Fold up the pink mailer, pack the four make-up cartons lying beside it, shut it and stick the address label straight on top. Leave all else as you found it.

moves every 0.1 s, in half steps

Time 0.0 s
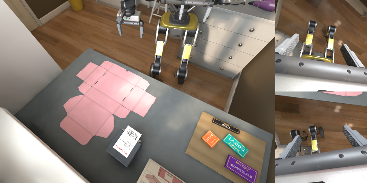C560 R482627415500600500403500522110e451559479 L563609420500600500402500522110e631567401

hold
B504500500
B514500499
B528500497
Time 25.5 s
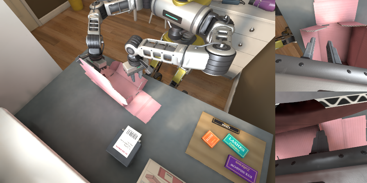C560 R432657366482596479424500565000e434610449 L491646353499600498418498443030e557583325

L527536493502450499500
L510542492502476499500
L493534486
L479522476
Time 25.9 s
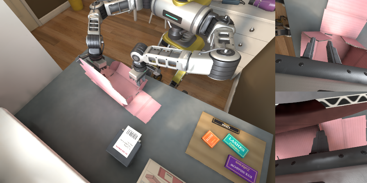C560 R432657366482596479424500565000e434610449 L495653352500600500434500424030e560586323

L471516470
L468520465
L468526463
L470530463
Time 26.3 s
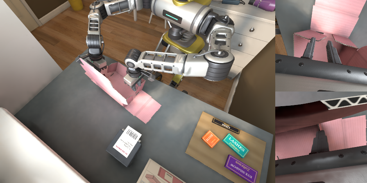C560 R432657366482596479424500565000e434610449 L488654344500600500435500424030e556588324

L473536468
L478540474
L487540486
R494520500 L497536497
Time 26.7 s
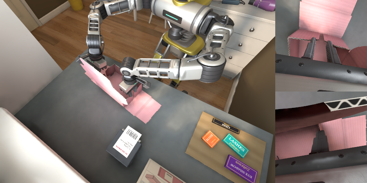C560 R432657366482596479424500565000e434610449 L483659339499600500435500424027e553591325

R490498506 L500534500
R483476518504500499500 L502532501e496506501
R470470550509500496500
R462484583515498491500
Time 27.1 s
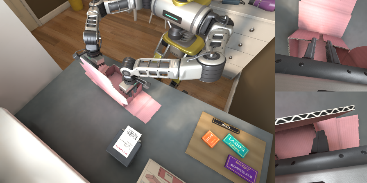C560 R429653372483597482424499565000e433608453 L483659338499600500435499424026e553591325

R454502597518498488500
R453510599520496489500
R449528592520496489500
R447544583520498489500
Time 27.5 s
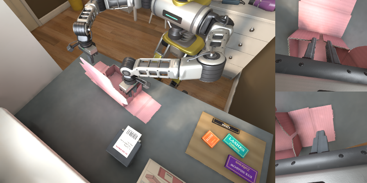C560 R419655394492600495422497563000e432607467 L483659338498600499435499424026e553591325

R449556567520498489500
R458560551517498490500
R474556528
R489550510502500499500
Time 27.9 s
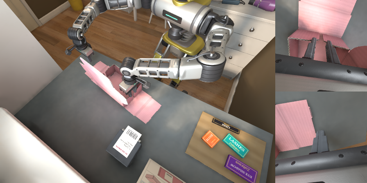C560 R410667405498600506421495562000e432611471 L483659338499600499435499424026e553591325

R498546499
R501542496
R501526496
hold
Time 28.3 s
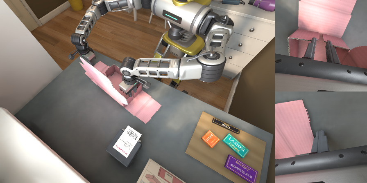C560 R410675405499600506421495562000e433614471 L483659339499600499435499424026e553591325

hold
R507504489
R513502483
R510498484490500499500
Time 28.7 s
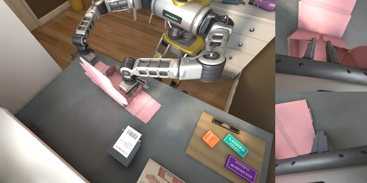C560 R412675404498600506421495562000e432614469 L483659339498600499435499424026e553591325

R502494492475500502500
R499492496465500505500
R499494496463500509500
R499498498460502510500
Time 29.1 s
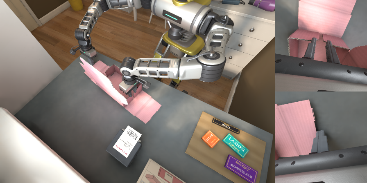C560 R412673403494598483422506562000e434614482 L483659339498600499435499424026e553591325

R501498498458506512500
R501496496458512510500
R502492494459514506500
R508484494473510501500
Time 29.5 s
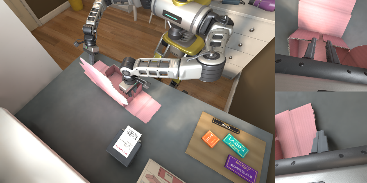C560 R412672403484587454426520564000e438614497 L483659339498600499435499424026e553591325

R515478491490504497500
R521472483502498494500
R530466473506496491500
R538456465509496488500
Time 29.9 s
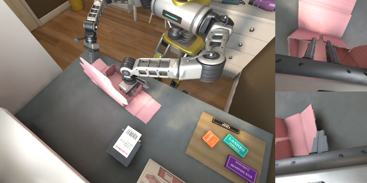C560 R415664401485586452427523564000e438612498 L483659339499600499435498424026e553591325

R544450458512494487500
R539456461516494486500e478486441
R529460468519494484512
R529462470519492482500
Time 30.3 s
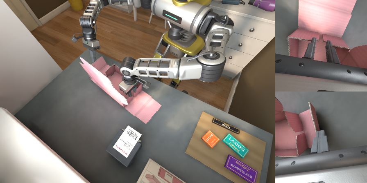C560 R423654394496592461427524564010e434610487 L483659339498600499435498424026e553591325

R531464467519492482520
R539472461513496489500
R545484456505500497520
R550504453
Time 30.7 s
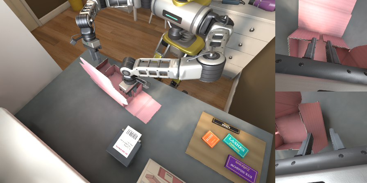C560 R431648387504595469427524564044e432608474 L483659339498600499435499424026e553591325

R550522453500500500520
R544538458
R536548466502500501505
R522548479504500501500
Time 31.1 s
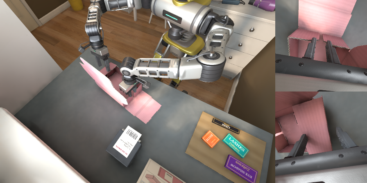C560 R442654377504595469427524564075e432611466 L483659339498600499435498424026e553591325

R509540488507498504500
R506524491510498509500
R509512490511500513480
R509510490511500513500
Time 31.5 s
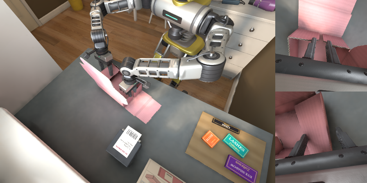C560 R445659375498597475426515565059e433612460 L483659339498600499435498424026e553591325

R502518494513500514495
R494530498509500513500
R488536499503500511492
R479540492493500519500
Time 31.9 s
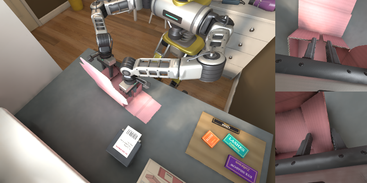C560 R445663375489597480424505565047e433612456 L483659339498600499435498424026e553591325

R467544483485502527495
R466534470478502529500
R467526467477500525500
R477516477484500514500
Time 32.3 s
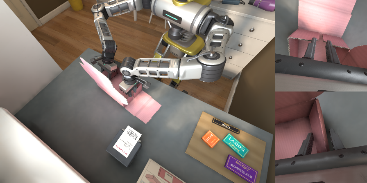C560 R439671369471589466424500565043e434617457 L483659339498600499435498424026e553591325

R487508495495502505479
R487506503
R483506508499502502490
R481504508499500502490
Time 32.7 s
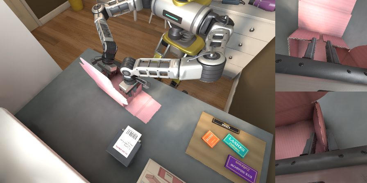C560 R438671369469588464424500565025e434617457 L483659339498600500435498424026e553591325

R484504506500500500490
R486504505498502501490
R487504503498502501490
R489504503499500502491
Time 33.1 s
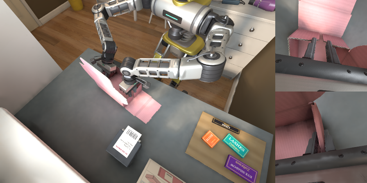C560 R437671370469588464425500566016e434617458 L483659339498600499435498424026e553591325

R491504502499500502492
R492504500499500502492
R492504500500500500493
R494504498500500500494
